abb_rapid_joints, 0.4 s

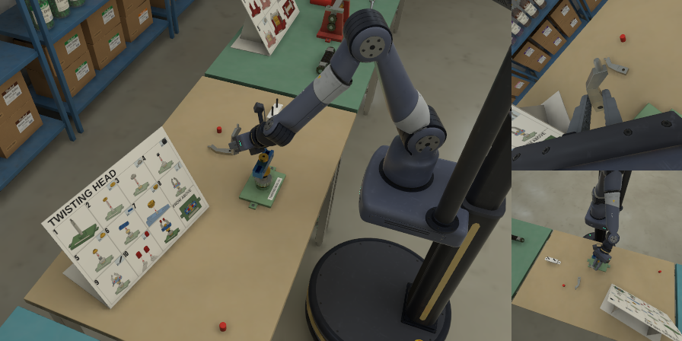R joints -25 39 101 -86 31 -44, 574 113 156, 69 -25 -68, -51 -84 -20, 21. Torso joints 590. Base. Camera 152 1077 1152, 24 -64 -73, -94 -35 0
MoveAbsJ [-25.0,39.0,101.3,-85.6,31.3,-44.4], vmax, fine, tool0;
g_MoveTo 20.5;
Set_torso [590.1];
Set_base [0.0,0.0,0.0];

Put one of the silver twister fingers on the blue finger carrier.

MoveAbsJ [-32.6,27.2,119.7,-115.6,29.6,-37.6], vmax, fine, tool0;
g_MoveTo 1.5;
Set_base [0.0,-0.1,0.0];
